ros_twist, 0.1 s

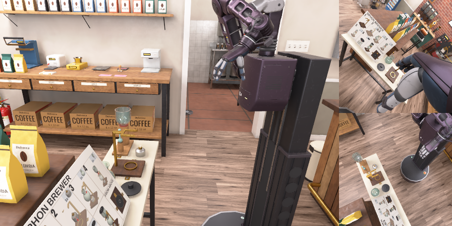R 240 128 522, 0 0 -100, 100 0 0, 81, tips 13 -10 103, 18 89 104, 3 89 105, -11 90 102, -24 88 86. Base. Camera 541 927 706, -10 -93 -37, -100 10 2

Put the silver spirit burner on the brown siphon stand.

twist: {linear: {x: 0.005, y: 0.003, z: -0.001}, angular: {x: -0.02, y: 0.01, z: 0.00}}
gripper: {position: 0.081}
thumb: {thumb_x: 0.000, thumb_y: 0.000, thumb_z: 0.000}
index: {index_x: 0.000, index_y: 0.000, index_z: 0.000}
middle: {middle_x: 0.000, middle_y: 0.000, middle_z: 0.000}
ring: {ring_x: 0.000, ring_y: 0.000, ring_z: 0.000}
little: {little_x: 0.000, little_y: 0.000, little_z: 0.000}
cmd_vel: {linear: {x: 0.170, y: 0.233}, angular: {z: -0.09}}
